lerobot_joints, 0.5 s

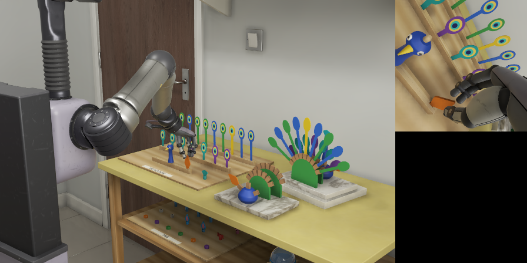R joints 124 -4 31 86 -87 -46 90, 579 -15 76, -4 -20 -98, 99 -17 0, 14, tips 13 26 105, 20 53 105, 5 53 105, -9 34 55. Torso joints 730. Base. Camera -810 -1106 660, 77 58 -27, 60 -80 -1
{"j1.pos": 123.7, "j2.pos": -3.8, "j3.pos": 30.6, "j4.pos": 85.5, "j5.pos": -87.0, "j6.pos": -46.1, "j7.pos": 89.7, "grip.pos": 18, "thumb_x.pos": 13.0, "thumb_y.pos": 26.0, "thumb_z.pos": 104.9, "index_x.pos": 20.0, "index_y.pos": 52.8, "index_z.pos": 105.4, "middle_x.pos": 5.2, "middle_y.pos": 52.7, "middle_z.pos": 105.0, "ring_x.pos": -8.5, "ring_y.pos": 33.7, "ring_z.pos": 55.3, "t1.pos": 729.6, "forward.pos": 0.0, "left.pos": 0.0, "turn_left.pos": 0.0}

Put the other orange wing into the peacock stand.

{"j1.pos": 120.8, "j2.pos": -5.4, "j3.pos": 28.8, "j4.pos": 84.5, "j5.pos": -89.1, "j6.pos": -44.1, "j7.pos": 92.4, "grip.pos": 0, "thumb_x.pos": 13.1, "thumb_y.pos": 37.0, "thumb_z.pos": 104.0, "index_x.pos": 20.1, "index_y.pos": 42.6, "index_z.pos": 105.5, "middle_x.pos": 5.2, "middle_y.pos": 43.9, "middle_z.pos": 105.1, "ring_x.pos": -8.5, "ring_y.pos": 33.5, "ring_z.pos": 55.0, "t1.pos": 729.6, "forward.pos": 0.0, "left.pos": 0.1, "turn_left.pos": 0.0}
